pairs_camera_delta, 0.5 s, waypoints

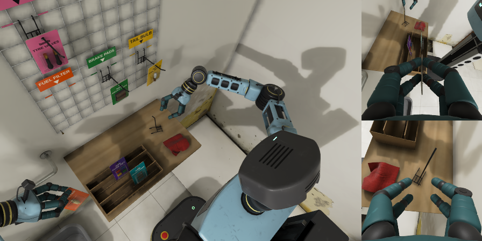R -58 -41 1074, -61 67 42, -72 -69 8, 35, tips 19 -26 131, 19 26 131, -19 26 131, -19 -26 131. L -350 228 707, 57 -2 82, 72 49 -49, 0, tips 19 6 130, 19 -6 130, -19 -6 130, -19 6 130. Base. Camera 1818, 14 -49 -86

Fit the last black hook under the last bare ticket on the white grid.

R: position x=-27 y=+13 z=+9 rotation rx=-15.2 ry=+4.1 rz=+0.7 grip=+1 index index_x=+0 index_y=+0 index_z=+0 middle middle_x=+0 middle_y=+0 middle_z=+0 ring ring_x=+0 ring_y=+0 ring_z=+0 | L: position x=+0 y=+0 z=+0 rotation rx=+0.0 ry=+0.1 rz=+0.0 thumb thumb_x=+0 thumb_y=-13 thumb_z=-6 index index_x=+0 index_y=+21 index_z=-12 middle middle_x=+0 middle_y=+23 middle_z=-15 ring ring_x=+0 ring_y=-19 ring_z=-11 | base forward=+0 left=+0 turn_left=+0.0
